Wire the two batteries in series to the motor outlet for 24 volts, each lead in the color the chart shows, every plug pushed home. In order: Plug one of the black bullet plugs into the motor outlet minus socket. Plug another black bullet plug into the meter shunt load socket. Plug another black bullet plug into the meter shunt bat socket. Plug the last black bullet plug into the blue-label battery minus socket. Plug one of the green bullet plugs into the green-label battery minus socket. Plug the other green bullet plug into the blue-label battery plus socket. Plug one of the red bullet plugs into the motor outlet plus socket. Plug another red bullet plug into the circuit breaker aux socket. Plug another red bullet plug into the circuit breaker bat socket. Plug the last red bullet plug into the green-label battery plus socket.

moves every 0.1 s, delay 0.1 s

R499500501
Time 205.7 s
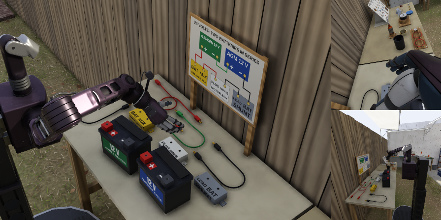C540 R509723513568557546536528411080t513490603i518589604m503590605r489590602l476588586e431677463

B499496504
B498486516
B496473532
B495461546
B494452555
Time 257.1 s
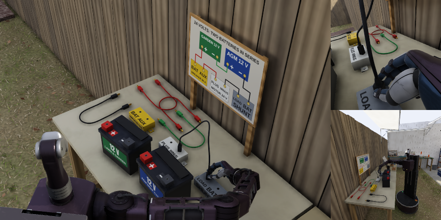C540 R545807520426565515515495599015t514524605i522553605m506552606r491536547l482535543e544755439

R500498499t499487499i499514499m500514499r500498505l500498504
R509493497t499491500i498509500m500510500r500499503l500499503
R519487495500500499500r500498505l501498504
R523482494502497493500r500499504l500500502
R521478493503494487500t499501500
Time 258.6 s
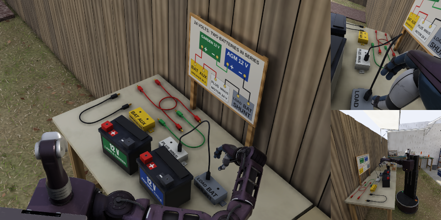C540 R549774506463592511488483598038t513514604i520564605m506565605r491534555l482533550e542751420

R498499500
hold
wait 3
R499496501e501499501
R499490501e500494502
R499483500e501487501
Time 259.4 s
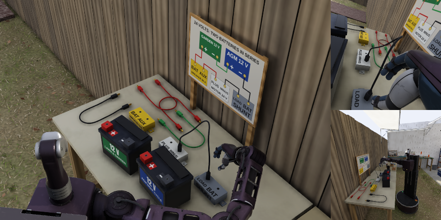C540 R549773505463592512488483598038t513514604i520564605m506565605r491534555l482532550e542751419

R498477500e500482502
R498477500e500481502
R499480501e501482501
R499481501e500482501
R499482500e500482501
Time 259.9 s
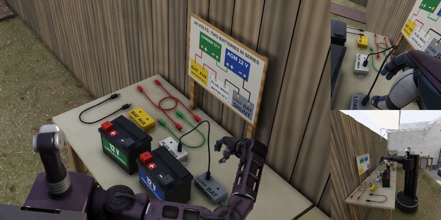C540 R549764505464592512488483598038t513514604i520564605m506565605r491534555l482532550e542743420

R498482500e501482500
R499481500e500482501
R499481500e500482501
R499483500e501482500
R499483500e500482500
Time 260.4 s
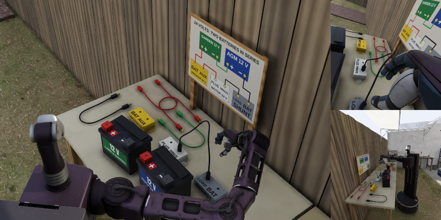C540 R549755505463592512488483598038t513514604i520564605m506565605r491534555l482532550e542735420

R499481501e500482501
R499482501e500482501
R498482501e500482501
R498482500e500482500
R499482500e500483500
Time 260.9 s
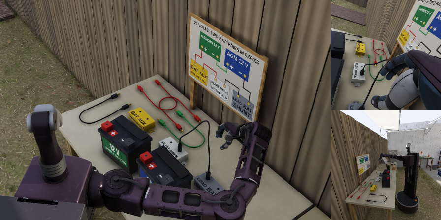C540 R549747506463592512488483598038t513514604i520564605m506565605r491534555l482532550e542726420

R499483500e500483501
R499483500e501483500
R498482500e500482501
R499482500e500482501
R499484501e501483500
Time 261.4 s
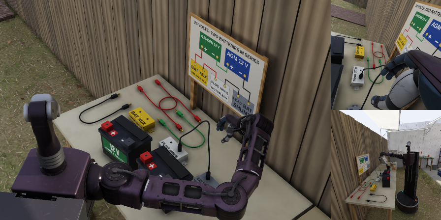C540 R549738505463592512488483598038t513514604i520564605m506565605r491534555l482532550e542718420

R499488501e500483500
hold
hold
hold
R499499500
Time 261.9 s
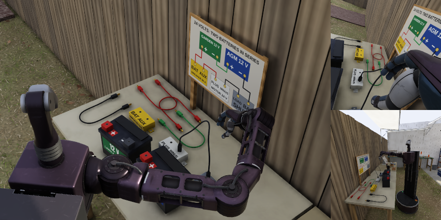C540 R549734506463592512488483598038t513514604i520564605m506565605r491534555l482532550e542712420

hold
hold
B503503500
B509508500
B517516500
B525524500
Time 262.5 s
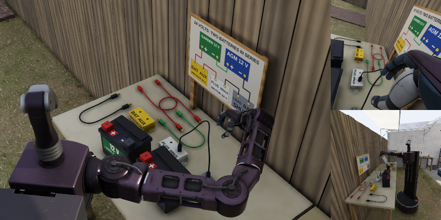C540 R548734506463592512488483598038t513514604i520564605m506565605r491534555l482532550e541712421

B533532500
B539537501
B544542501
B547545501
B549547500
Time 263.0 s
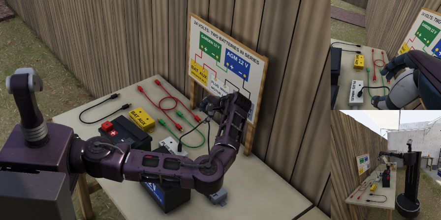C540 R533733527463592512488483598038t513514604i520564605m506565605r491534555l482532550e526712441

B551548500
B550547500
B547545501
B544542501
B538537501
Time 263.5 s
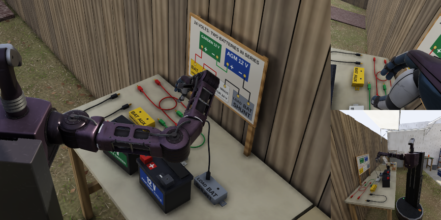C540 R512734556463592511488483598038t513514604i520564605m506565605r491534555l482532550e505712470

B532531500
B526524500
B518517500
B509509500
hold
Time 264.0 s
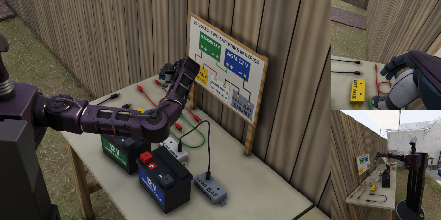C540 R499734574463592511488483598038t513514604i520564605m506565605r491534555l482532550e492712487

hold
hold
hold
hold
hold
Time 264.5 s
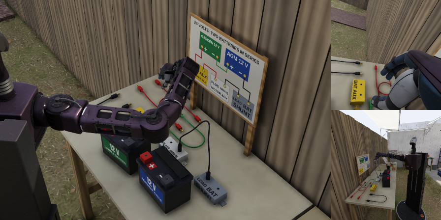C540 R498734573463592511488483598038t513514604i520564605m506565605r491534555l482532550e491712488

hold
R499500500501500500500
R495502505504499500500
R490505510508498500500
R484511517514496500500
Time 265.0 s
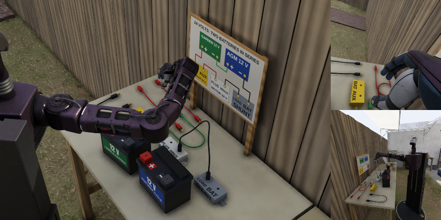C540 R498734574463592513487481597038t513514604i520564605m506565605r491534555l482532550e491712488

R480517521518494500500
R478523525519493500500
R476527528520492499500
R475531530519491498500
R473534532518491497500
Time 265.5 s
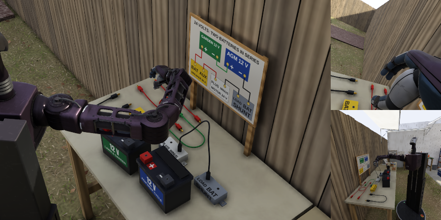C540 R489742585461586534478456587038t513514604i520564605m506565605r491534555l482532550e492714489

R472537534515491495500
R470539536513490493500
R470539537510491491500
R469539537507492489500
R469539536503495485500
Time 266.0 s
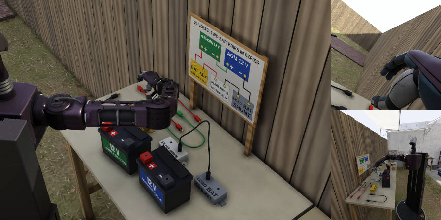C540 R476760602461579547461440570038t513514604i520564605m506565605r491534555l482532550e493714506

R469539535501496483500
R470538534499498481500
R472536533497500480500
R474534530496503479500
R475532528496504479500
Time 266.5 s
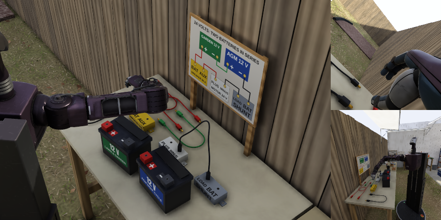C540 R463779619481587545442453566038t513514604i520564605m506565605r491534555l482532550e490718529

R477530526496505480500
R478529525496506480500
R480529523496506480500
R482529521496507480500
R484528519497507481500e471508534
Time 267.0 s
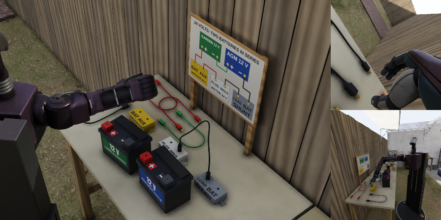C540 R453795632514591538436479574038t513514604i520564605m506565605r491534555l482532550e480720548

R487525516497507483500
R491521512498505486500
R494516508499504490500
R497509503500503494500
R498504500
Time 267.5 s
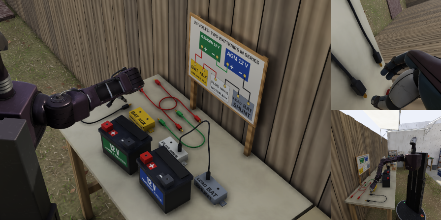C540 R449807639540586532440499580038t513514604i520564605m506565605r491534555l482532550e467724562

hold
hold
hold
R499504500500499500500t500504500i500498500m499498500
R500510500499498500500t501516497i499493499m499492498r500500499l500501499
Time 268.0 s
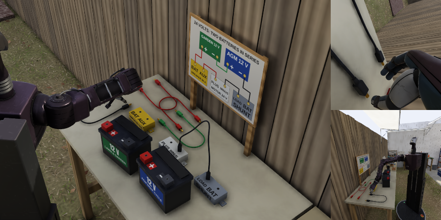C540 R449808639543585531441500581038t513514604i520564605m506565605r491534555l482532550e466725563

R501518499499498499500t500506500i500497500m500497500r501500500l501500500
R502522499499497499500t501518495i499491498m500490497r500500498l500500499
R502521500t500501500i500499500m500498500r500500501l500500501
R502517500t500494502i500501501m500501501
R500512500t499489503r500500501
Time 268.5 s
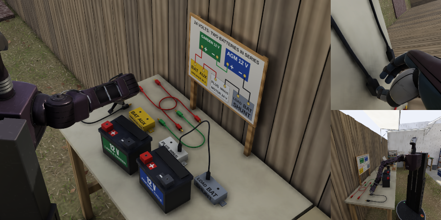C540 R450817640542585531438502579015t513529602i519557604m505556604r492534555l482533550e464731563

R500509500
R500505500
hold
Rt500499500
R500500499i501500500
hold
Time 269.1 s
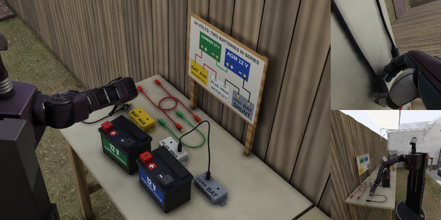C540 R450820640542585532438501579029t512519605i519560606m505560605r492534555l482533550e462735563

Rt500506500i501494500m500495500
R499499499i500494500
Ri500494500m500494500
Rt500505500i500493500m500494500
Rt500504500i500494500m500494500
Rt500504500i500493500m500494500
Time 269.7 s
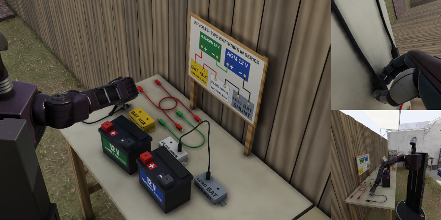C540 R450820640542585531438501579016t513525605i520554606m505554606r492534555l482533550e462735563

R499499499t500505499i499497499m500498499
Rt501514495i499494497m500495497r500500498l501500498
Rt502522492i498491496m499492495
Rt502517494i499492497m499493496r500500497
R498490499i499491497m499492496l501500498
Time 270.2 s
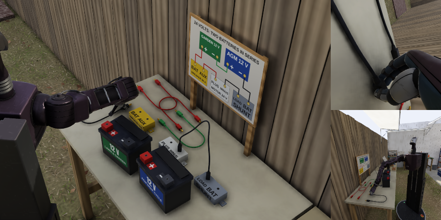C540 R450820640542585531438501579012t512527604i520551605m506552605r492534554l482533549e462735563

R496474499m500492497r500500498
R493457497r500500498l500500498
R488446494
R486444492500501504500t502518494i498490497m499491496r500500498l500500498e519463491
R485447492500502511500t502520492i498489496m499490495r500500498
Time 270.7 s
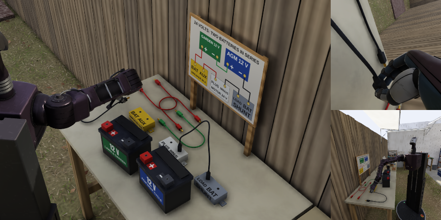C540 R448807639542585532438501579012t512527604i521551605m506552605r492534551l482533546e467724562

R486453492500503518500t503522491i497488496m499489495r500500498l500500498
R487456492501504521500r500501498
R487457491501505522500l500501498
R487457491502505521500
R487457491502506521500
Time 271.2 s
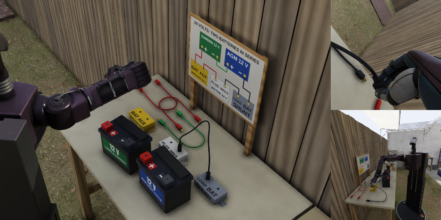C540 R441784635520593531445484582011t513527604i519552606m505551605r492534548l482533544e476712554

R487458491502506521500i499487495r499501499l500501499
R487457491502506521500
R488458490502507520500t502515495i499490497m500492497
R488456490502508520500r500501499
R489455490502508520500i498491497e510495481
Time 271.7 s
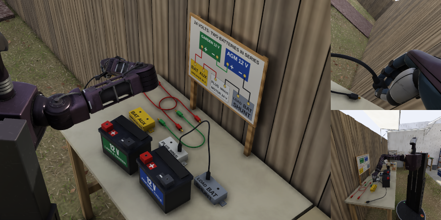C540 R435764631491594534462465586012t513527604i520551606m505551605r491535547l482535543e483708544

R489455490502509520500
R489454490501510520500
R490453490500510519500
R491451490500510519500
R492451489499511518500t502517494
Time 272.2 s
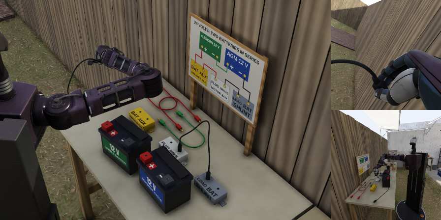C540 R429742627467586540489455589012t512526604i520551606m505551605r492536547l482535542e487707536

R492451489498511519500
R493450489497511518500e502485491
R493449489496511518500t502519493i499490496m499491496
R494448488495512518500t502516495i499491497m499492497
R495449487494511518500
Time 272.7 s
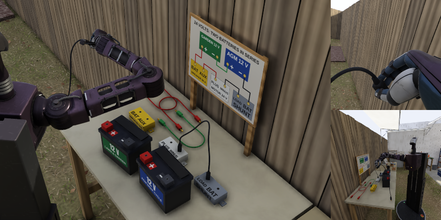C540 R426718622451575545519459589012t512527604i520551606m505551605r492536547l482535542e488701531

R496449487493510518500i498492497
R496450486492509517500t504518494
R497449485491509518500t504520493i498490497m500491496
R498450483491509518500t504518494i499491497m500492497e496479496
R499453482492508517500t503517494i499492497
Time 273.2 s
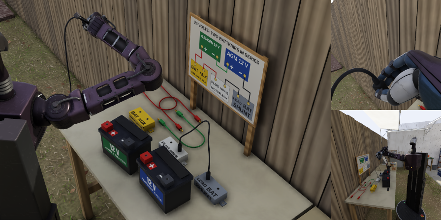C540 R424693616438563546544479587012t512526604i520551606m505551605r492536547l482535542e487694531

R500457480493506516500t503518494i498491497
R500464480494504512500t504520492i498490496m499491496
R501472480t504522492i498489496m499490496
R500481485499501502500t503517494i499491497m500492497e500491490
R499490491
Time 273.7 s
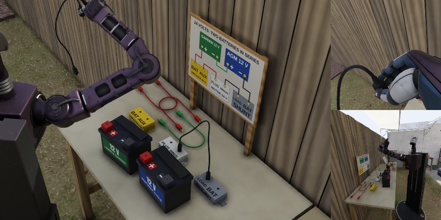C540 R424674607429553546554500584012t512527604i520551606m505551605r492536547l482535542e485687528

hold
R499500500
hold
hold
hold
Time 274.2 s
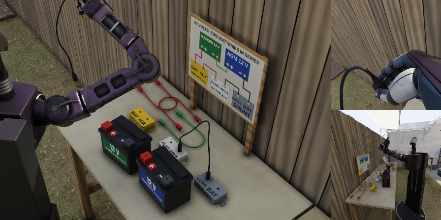C540 R425671605429553546555500584012t512527604i520551606m506551606r492536547l482535542e485685526

hold
hold
hold
hold
hold
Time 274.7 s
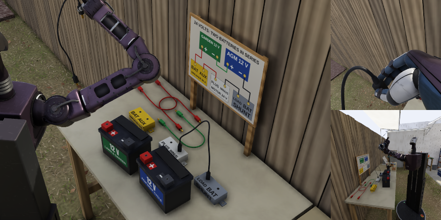C540 R425671605429553546555500584012t512527604i520551606m506551606r492536547l482535542e485685526

hold
hold
hold
hold
hold
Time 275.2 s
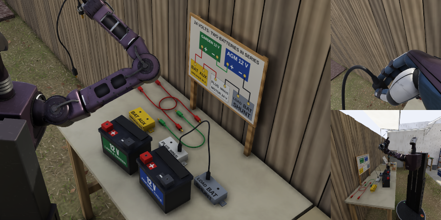C540 R425672605429553546555500584012t513527604i520551606m506551606r492536547l482535542e485685526

hold
hold
hold
hold
hold
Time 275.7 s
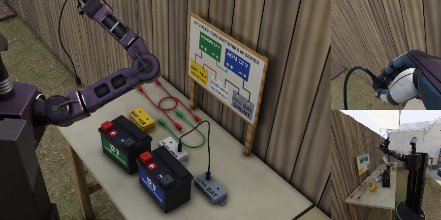C540 R425672605429553546555500584012t513527604i520551606m506551606r492536547l482535542e485685526

hold
hold
hold
hold
Rt504517495
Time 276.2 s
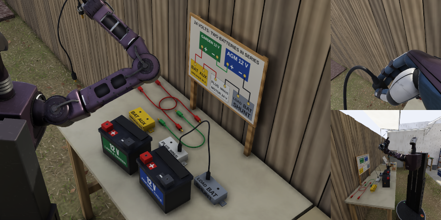C540 R425672605429553546555500584012t513527604i520551606m506551606r492536547l482535542e485685526

hold
hold
hold
hold
hold
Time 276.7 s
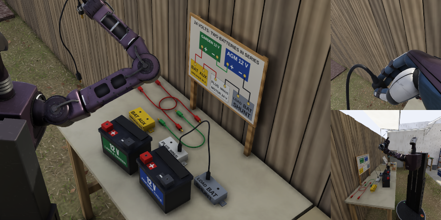C540 R425672605429553546555500584012t514526605i520551606m506551605r492536547l482535542e485685526

hold
hold
Rt501517494m499493497
hold
hold
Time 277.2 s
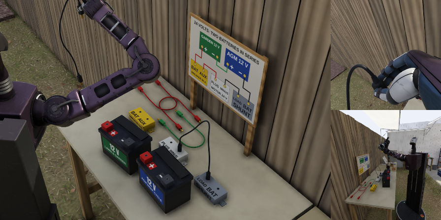C540 R425672605429553546555500584012t514526605i520551606m506551605r492536547l482535542e485685526

hold
hold
hold
hold
hold
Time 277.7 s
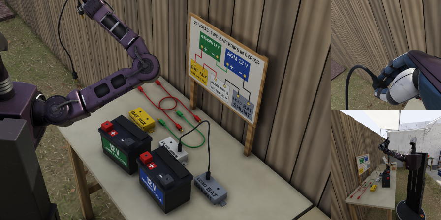C540 R425672605429553546555500584012t513526605i520551606m505551605r492536547l482535542e485685526

hold
hold
hold
hold
hold
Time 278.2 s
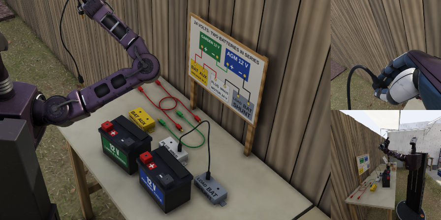C540 R425672605429553546555500584012t513526605i520551606m505551605r492536547l482535542e485685526

hold
hold
hold
hold
hold
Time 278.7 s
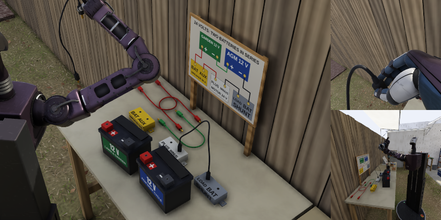C540 R425672605429553546555500584012t513526605i520551606m505551605r492536547l482535542e485685526

hold
hold
hold
hold
hold
